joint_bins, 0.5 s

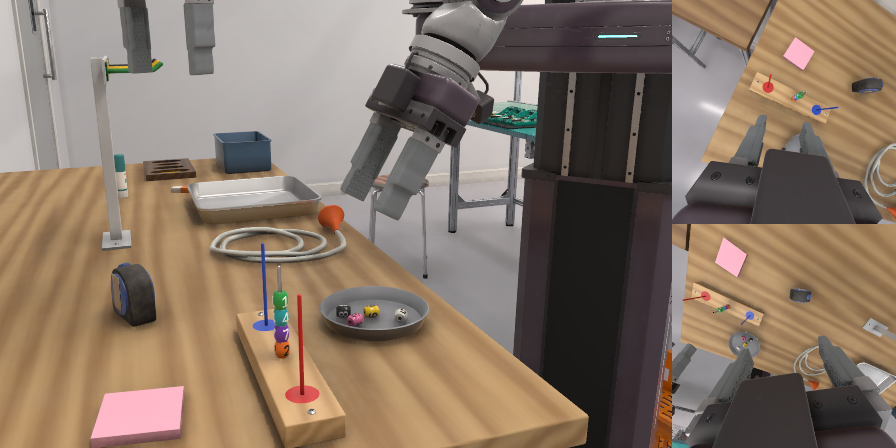R joints 21 24 23 88 0 44 -21, 452 -341 317, 0 0 -100, 0 -100 0, 94. L joints -34 31 38 95 0 -15 13, 441 -71 196, 41 -28 -87, -39 -92 11, 49. Torso joints 840. Camera 960 262 344, -78 -57 -28, -59 81 -1

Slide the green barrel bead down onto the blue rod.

128 128 128 128 128 128 128 255 119 164 133 96 131 95 111 108 128
